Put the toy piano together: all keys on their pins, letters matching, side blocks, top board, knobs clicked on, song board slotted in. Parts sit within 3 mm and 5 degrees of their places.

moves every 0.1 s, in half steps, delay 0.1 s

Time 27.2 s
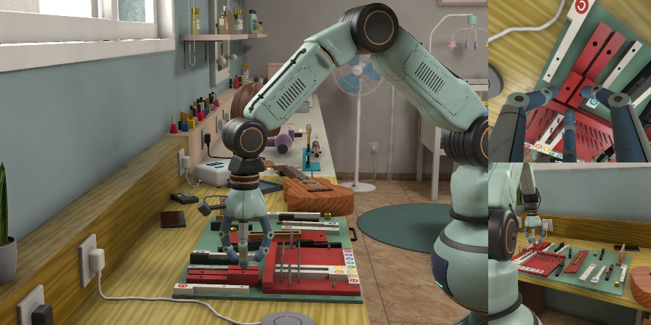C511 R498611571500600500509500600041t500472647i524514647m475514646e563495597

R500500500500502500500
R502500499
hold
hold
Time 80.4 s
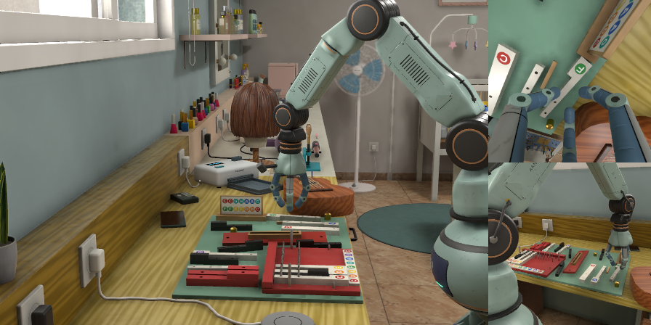C511 R531614689500600503509497600034t500475646i522512647m478512647e577488646

R498504501
hold
hold
R500500500498500501500
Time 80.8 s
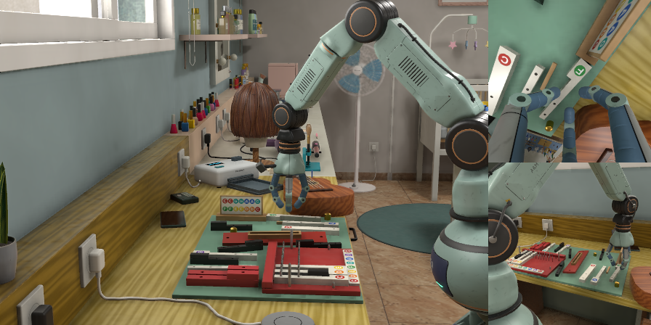C511 R531614689500600501509499600034t500475646i522512647m478512647e576489648

hold
R500500500500500500500
hold
hold
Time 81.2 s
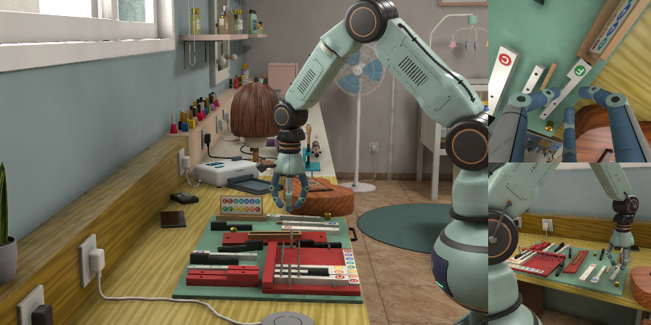C511 R531614689500600500509500600034t500475646i522512647m478512647e576489648

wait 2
R502500499500508500500
R502500499500518500500
R500500500500520500500
R500500500500518500500
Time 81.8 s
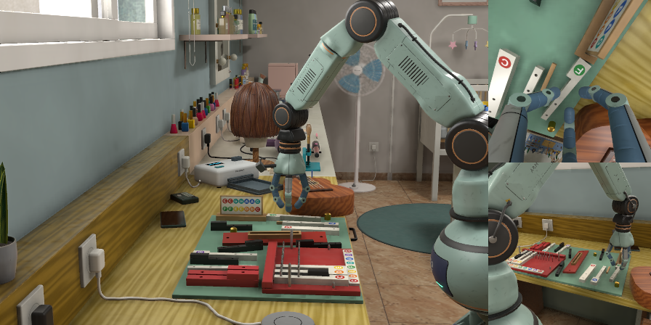C511 R531614689500600500516500599034t500475646i522512647m478512647e576489648

R500500500500510500500
hold
hold
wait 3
R502508499
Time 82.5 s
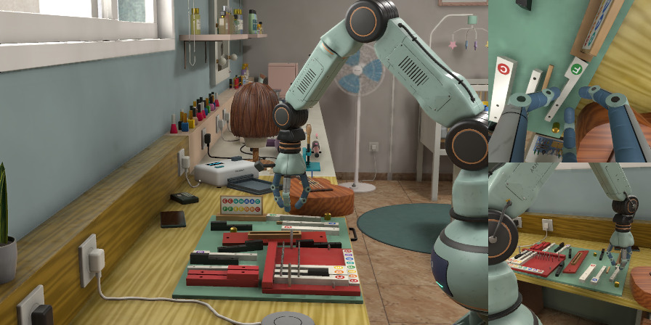C511 R531614689500600500524500597034t500475646i522512647m478512647e576489648

R502516499
R500520500
R498522501
R500522500
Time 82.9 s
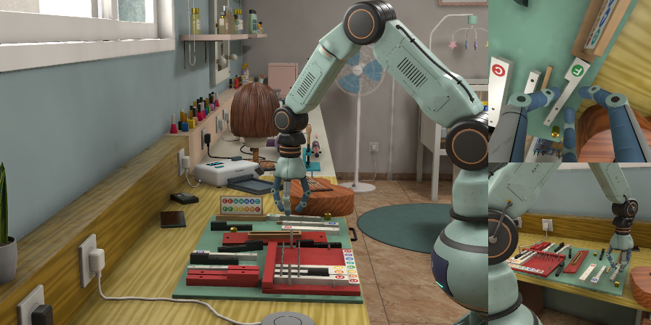C511 R531618689500600500524500597034t500475646i522512647m478512647e575490648

R500518500
R500512500
R500508500
hold
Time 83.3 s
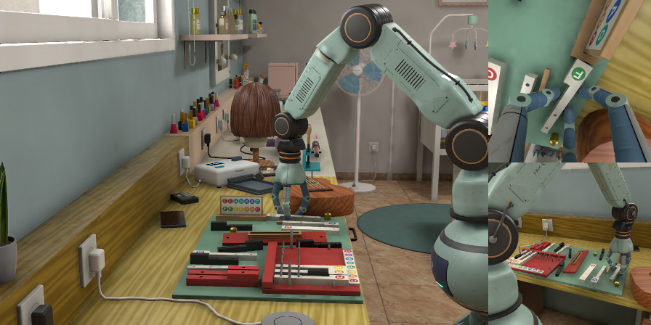C511 R531621689500600500524500597034t500475646i522512647m478512647e573492650

hold
hold
Rt500508500i493496500m507497500
hold
Rm506497500
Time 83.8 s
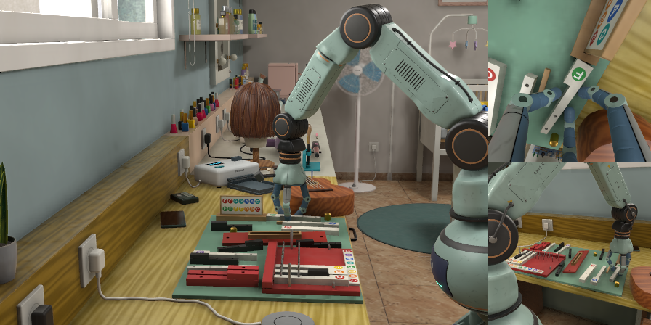C511 R531621689500600500524500597027t500479647i519511647m481511647e573493650

hold
Rt500503500i497498499
Rt500504499m502498499
Rt500505499i497497498
Rt500505498m502497498
Ri497496498m502496498
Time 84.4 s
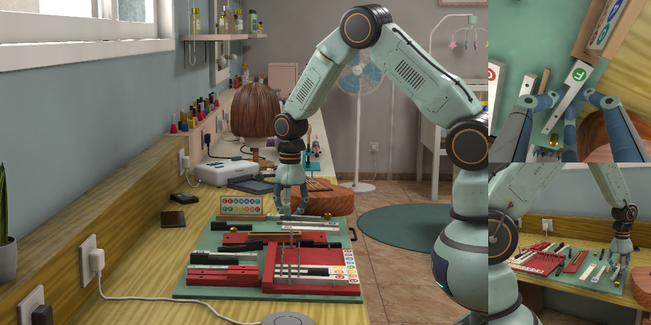C511 R531621689500600500524500597019t500483647i515509647m485509647e573493650

Rt500505497m502495498
hold
hold
R500484500
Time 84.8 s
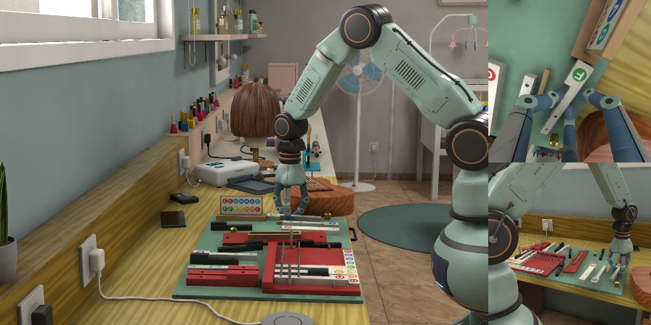C511 R531621689500600500524500597018t500483647i514509646m485508646e573493650

R500462500
R500434500
R501412497
R501416488499490498500
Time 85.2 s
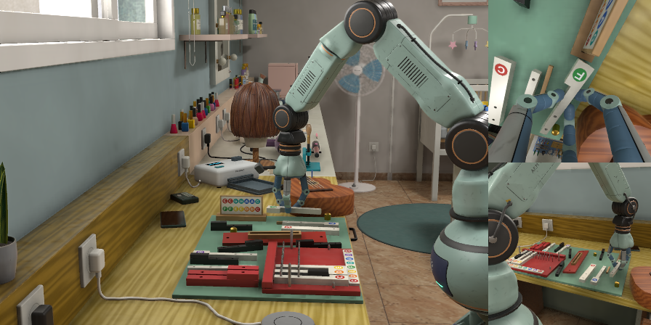C511 R531613689500600500524500597018t500482647i514509646m485508646e577488647

R502436474499478498500
R501466450500456500500
R503490428500436500500
R503500415500426500500
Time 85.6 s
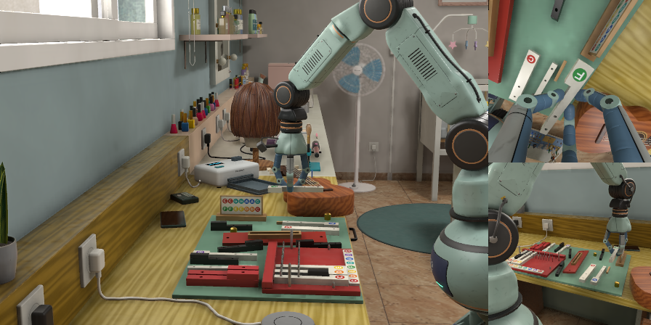C511 R532599683500600500506500600018t500482647i514509646m485508646e583481640

R502500413499424498500
R502500413499424498500
R505500414500424500500
R505500414500424500500
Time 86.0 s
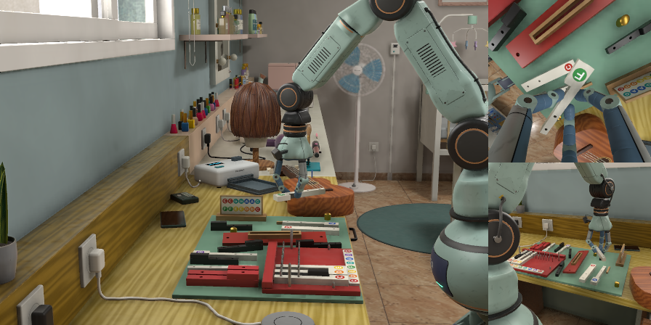C511 R532599664500600501451500587018t500482647i514509646m485508646e586476631

R502500413499424498500
R502500413499424498500
R503500415499426498500
R505500414499426498500
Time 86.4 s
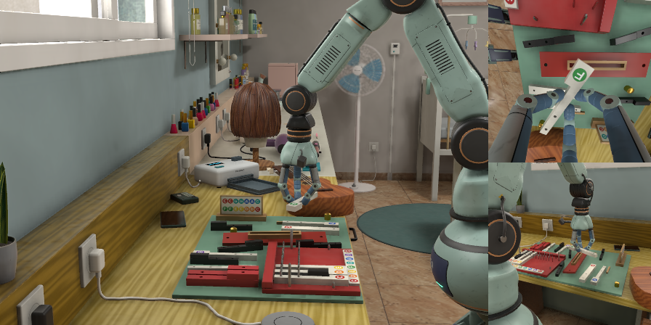C511 R533599645500600501411500545018t500482647i514509646m485508646e590473624

R503500415497426499500
R503500415497424499500
R505500414498424501500
R504500412500422500500
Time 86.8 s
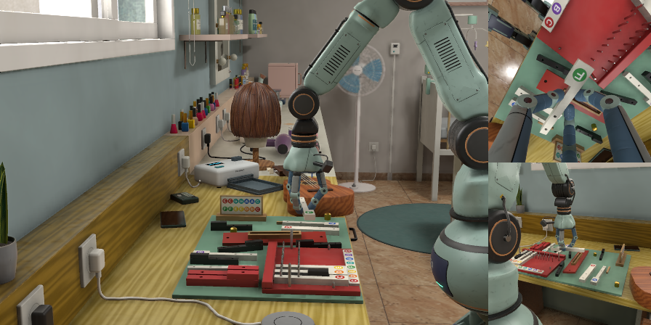C511 R534599626501600501401501490018t500482647i514509646m485508646e592472618

R504500412499424498500
R505500414499424498500
R505500414499424498500
R504502412497424499500
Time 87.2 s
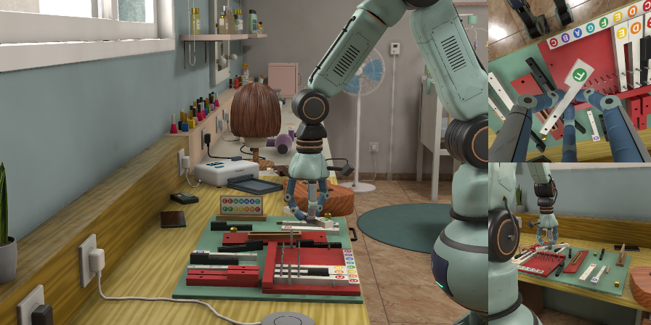C511 R535599607500600502423501436018t500482647i514509646m485508646e593471614

R502506413497424499500
R502524422499430498500
R503542428500438500500
R501542450498456501500
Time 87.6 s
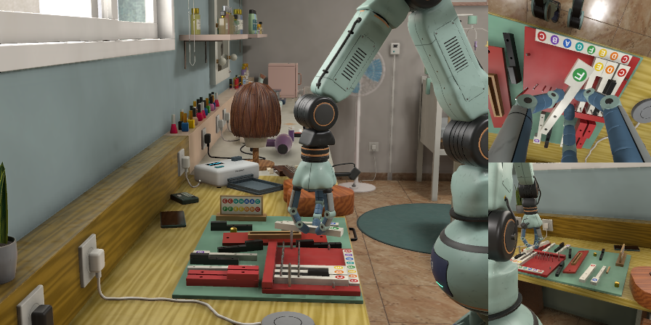C511 R536602589501600502469502405018t500482647i514509646m485508646e590473608

R501530477497478499500
R501516493
hold
R500500500
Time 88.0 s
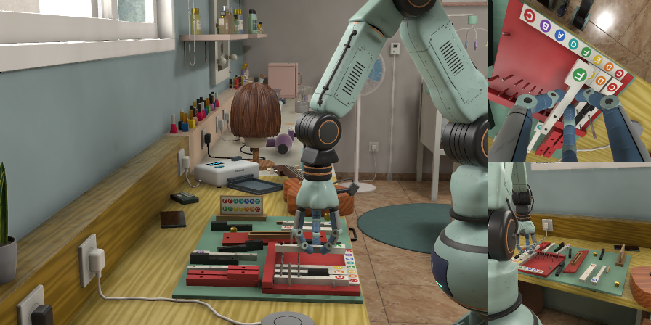C511 R537608582501600501491501400018t500482647i514509646m485508646e584476604

hold
hold
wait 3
R502508499502498499500
R502514499501496497500
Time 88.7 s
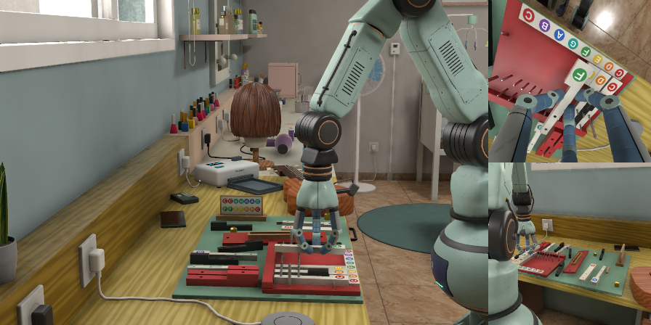C511 R537609582501600501490501400018t500482647i514509646m485508646e584476604

R502512499501496497500
R500508500
R500508500
R500508500
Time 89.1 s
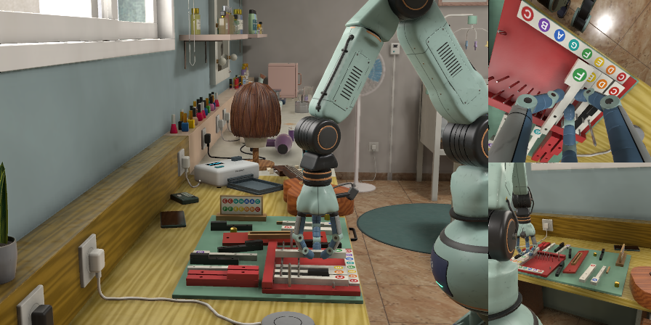C511 R537611582502600502493502400018t500482647i514509646m485508646e582478603

R500508500
R500508500
R500510500
R500512500
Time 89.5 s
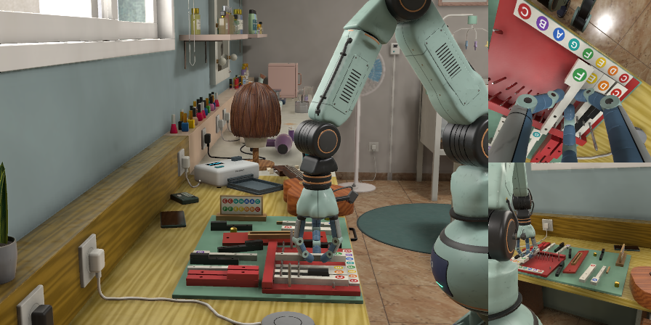C511 R537613582502600502492502400018t500482647i514509646m485508646e581479603

R500510500
hold
R501502502
hold
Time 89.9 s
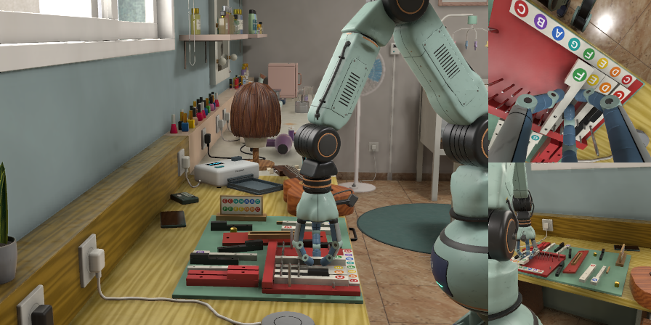C511 R537615582502600502492502400018t500482647i514509646m485508646e579480602

R500500500
hold
Rt500501500i501500500m500501500
Rt500501500i501500500m500501500
Rt500499500i501500500m499500500
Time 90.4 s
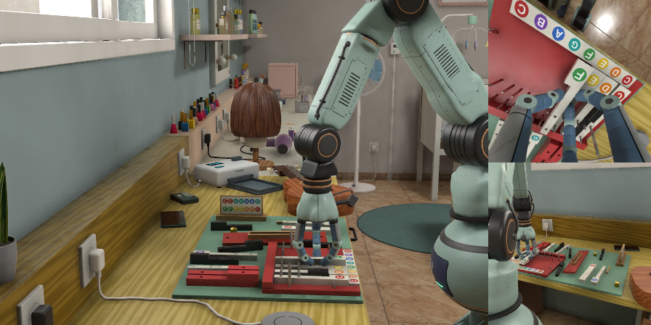C511 R537615582502600502492502400019t500482647i515509646m485509646e579480602

Rt500497500i502501500m497501500
Rt500495500i504502500m495502500
hold
Ri503501500
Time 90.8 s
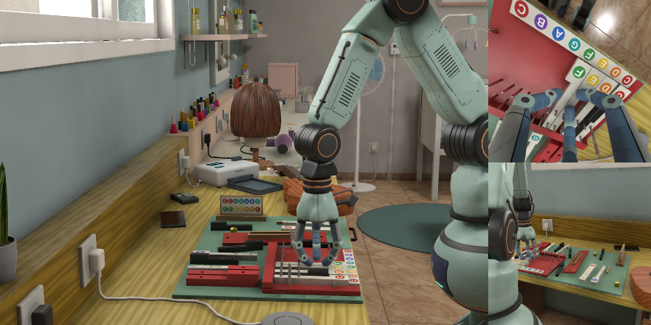C511 R537615582502600502492502400027t500478647i517511646m482511646e579480602

Ri502501500
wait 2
R500486500i501500500m499501500
R496472500i501500500
R480466501i501500500
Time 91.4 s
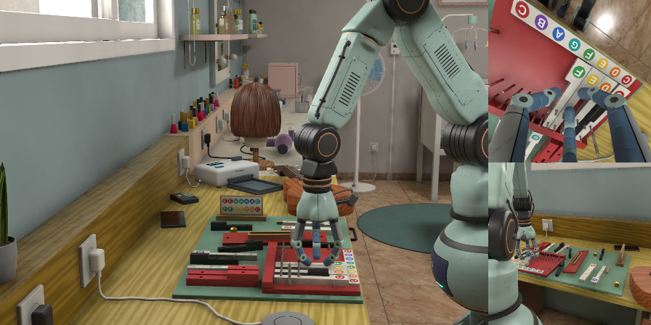C511 R537614582502600502492502400031t500476647i520512646m480512646e580479602

R460468505498500501500
R432482508494498501500
R406494510494498501500
R394500512494500501500
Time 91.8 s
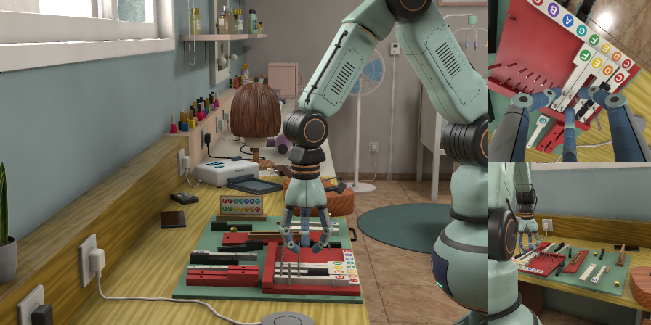C511 R529608583502600499493500400032t500476647i521512646m479512646e580479604

R392502513493500504500
R389500512493498504500
R391502512493498504500
R402518510493500504500
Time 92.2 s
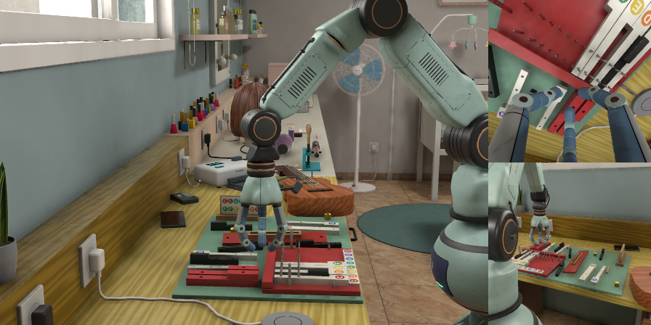C511 R505608585501600494494494400032t500476647i521512646m479512646e568488605

R418532511493500504500
R445534506
R472526503
R491514500
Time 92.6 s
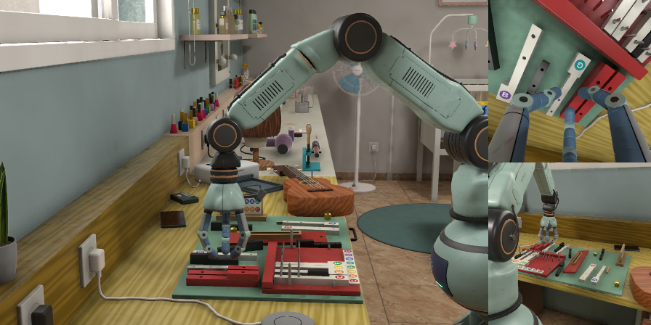C511 R487613587500599490494490401032t500476647i521512646m479512646e557500606

hold
R500500500
hold
hold
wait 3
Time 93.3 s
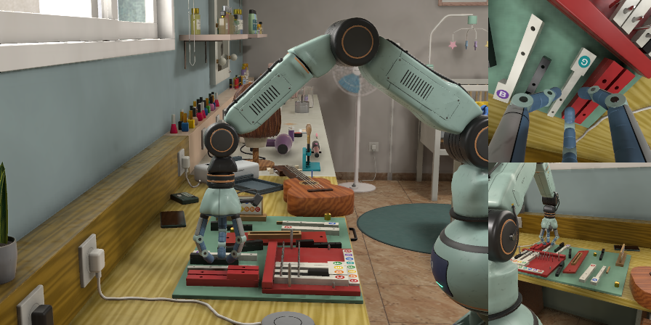C511 R486615587499599490494490401032t500476647i521512646m479512646e556502606

R502508504
R505514504
R505516504
R501516502
R500514500
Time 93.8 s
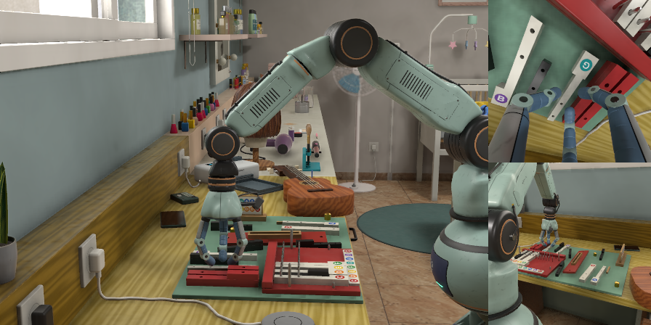C511 R486617588499599490494490401032t500476647i521512646m479512646e555502606

R500510500
R500506504
R500502509
R501500515
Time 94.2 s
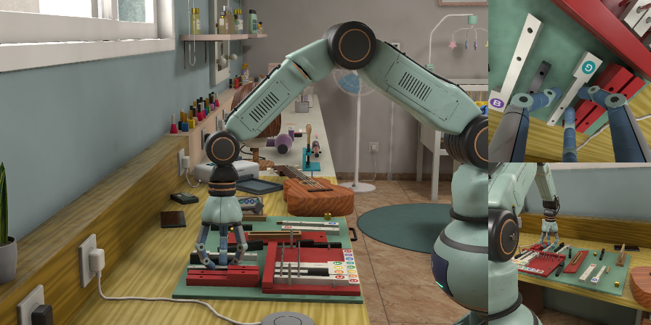C511 R486619588499599490494490401032t500476647i521512646m479512646e555503606

R501500520
R501500515
R502500508
hold
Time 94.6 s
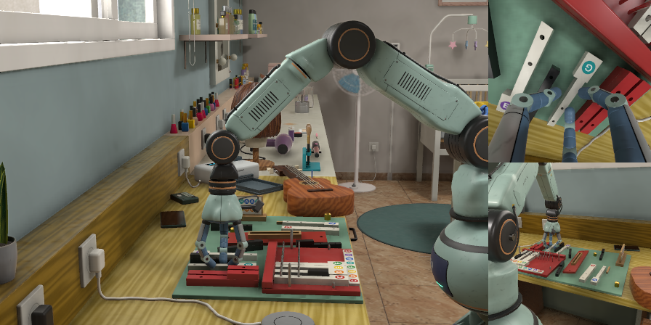C511 R486619591499599490494490401032t500476647i521512646m479512646e555503608

hold
hold
R502484499t500493499i506503500m495503500
R510468497502502499500
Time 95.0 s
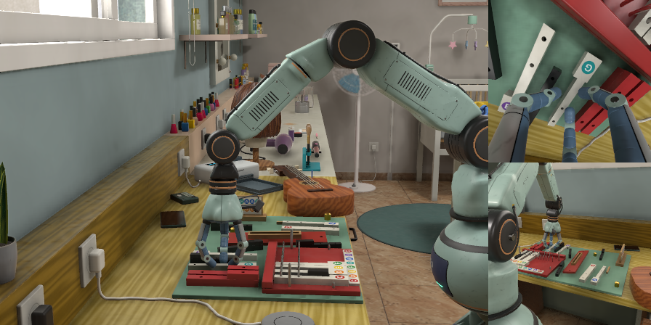C511 R487619592499599490494490401032t500476647i521512646m479512646e555503608

R534470491509508500500t500495500
R554482488515514499500i502501500
R546496489512512498500
R528504492508506498500
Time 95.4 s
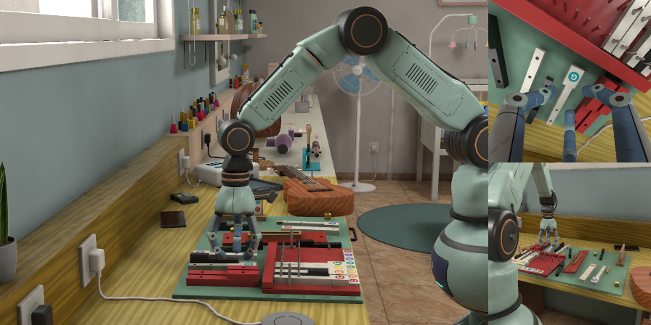C511 R495614590499600497487497401044t500470647i526515646m474515646e560496606

R512504496
hold
hold
hold
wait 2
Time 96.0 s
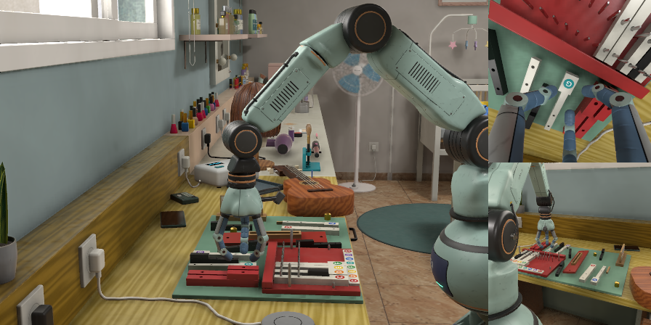C511 R497614589500600500486499401044t500470647i526515646m474515646e562495605

hold
R501508502
R499514503502498499500
R499520503
R500524500
R500522500
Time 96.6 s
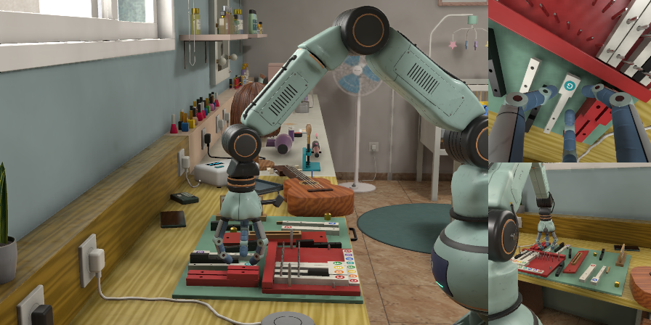C511 R497617590500600500487500401044t500470647i526515646m474515646e560496604

R500518500
R500514500
R500508500
hold
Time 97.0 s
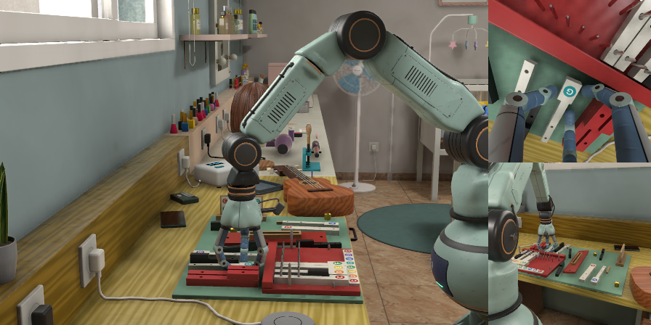C511 R497621590500600500487500401044t500470647i526515646m474515646e559498604

hold
Rt500507500i494496500m506496500
hold
Rt500506500
Ri497499500
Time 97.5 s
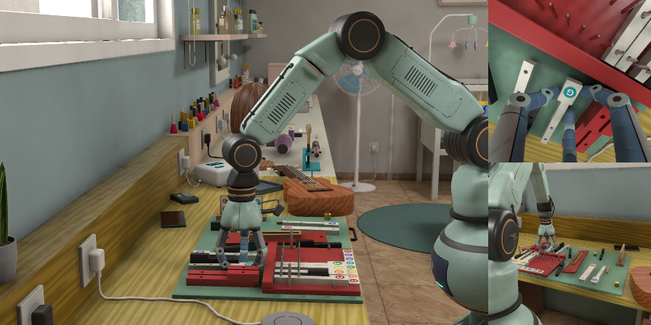C511 R497621590500600500487500401035t500475647i523513647m478513647e559499604

Rt500505499i495498500m503498500
Rt500506498i494497499m503498500
Rt500507497i494496498m504497499
Rt500507497i495494498
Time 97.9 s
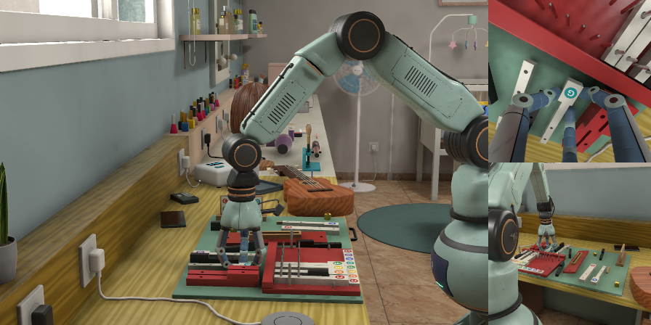C511 R497621590500600500487500401031t500476647i519513647m480512647e559499604

Rt500507496i497493497m503496498
Ri498491496m501496498
hold
hold
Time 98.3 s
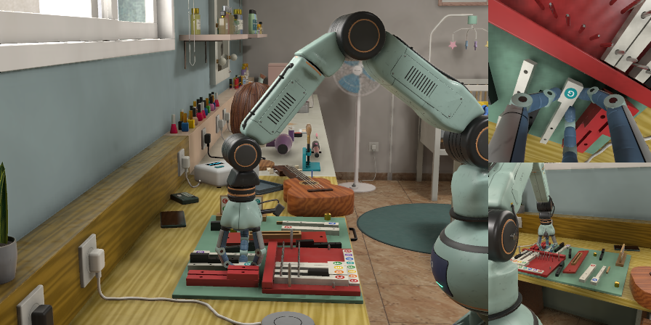C511 R497621590500600500487500401029t500477646i519512646m482511646e559499604

R503484501
R509464500
R536440499
R564426498500502500500
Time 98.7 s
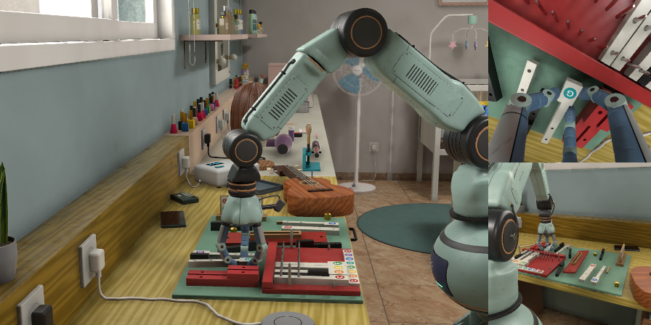C511 R498618590500600500487500401029t500476646i519511646m482511646e561496604

R593442497500504500500
R611474496499504498500
R617492495501504497500
R617498495501504497500
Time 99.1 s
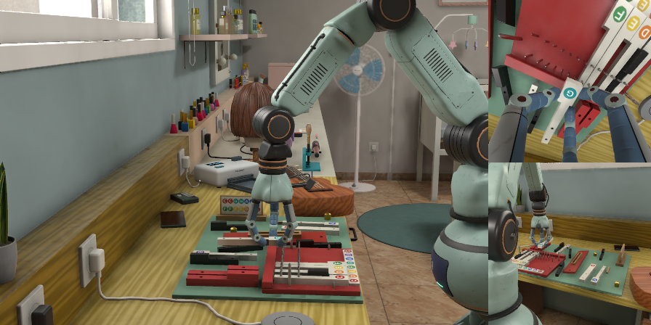C511 R517606589500600500485500401029t500476646i519511646m482511646e576482606

R611502496
R597504497499502498500
R569510498
R536516499501502497500
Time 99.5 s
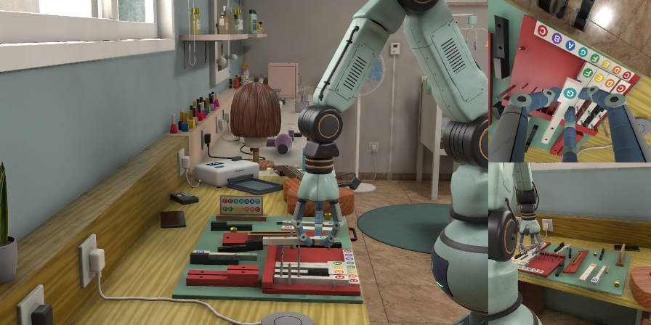C511 R541606589500600500482500402029t500476646i519511646m482511646e589473608

hold
R502504499
R500500500499500498500
hold
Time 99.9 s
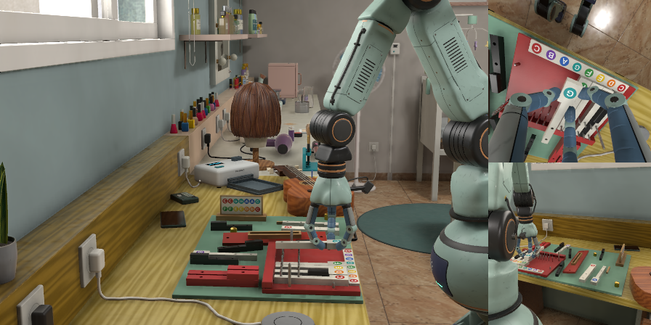C511 R545608589501600501482501402029t500476646i519511646m482511646e589473607

R500500500
hold
hold
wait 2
R502508499501500502500
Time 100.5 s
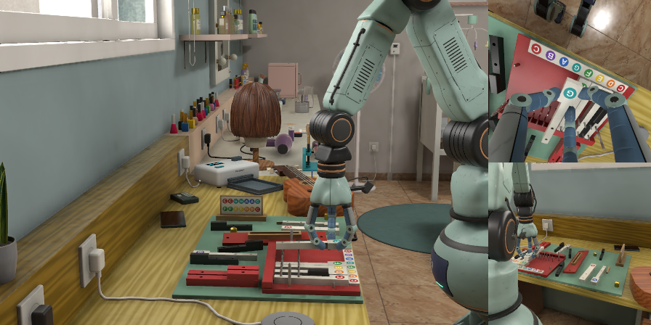C511 R545608589502600500482500402029t500476646i519511646m482511646e589473607

R502514499500502504500
R502512499
R500510500
R500508500501500502500
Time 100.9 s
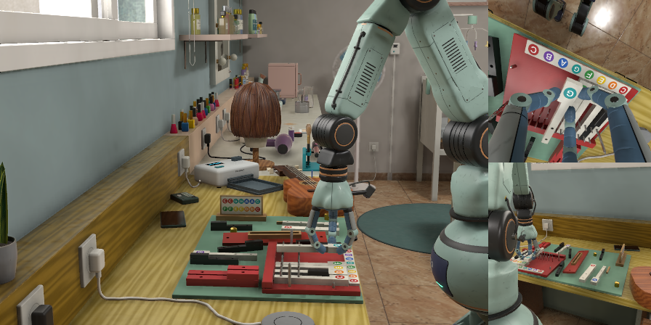C511 R546611589500600500481500402029t500476646i519511646m482511646e588474607

R500508500
R500508500
R500508500
R500510500
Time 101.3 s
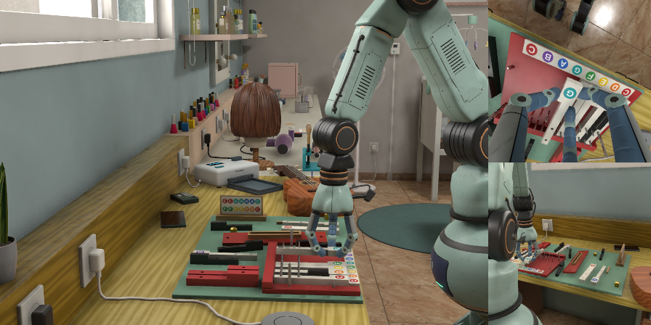C511 R546613589499600501481500402029t500476646i519511646m482511646e587475606

R500512500
R500508500
hold
R500500500
